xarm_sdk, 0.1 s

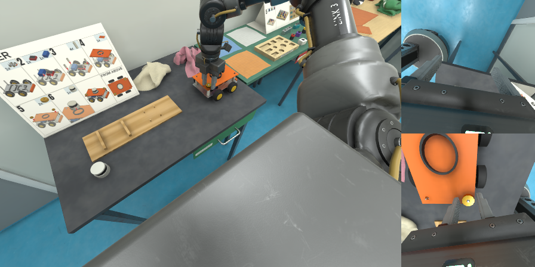R 526 -387 871, 0 0 -100, -97 -26 0, 36. L 450 400 962, 0 0 -100, 100 9 0, 110. Base. Head -36 58. Camera 107 -40 1324, 43 -31 -84, -58 -81 0
right.set_servo_cartesian([526.1, -387.0, 871.2, 179.8, 0.1, -75.2])
right.set_gripper_position(281)
left.set_servo_cartesian([450.0, 400.3, 961.7, -179.8, 0.0, 95.0])
left.set_gripper_position(850)
base.move(0.0, 0.0, 0.0)
head.move(-35.8, 57.6)

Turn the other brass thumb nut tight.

right.set_servo_cartesian([526.0, -387.4, 871.6, 179.8, 0.1, -47.3])
left.set_servo_cartesian([449.9, 400.1, 961.7, -179.8, 0.0, 95.0])
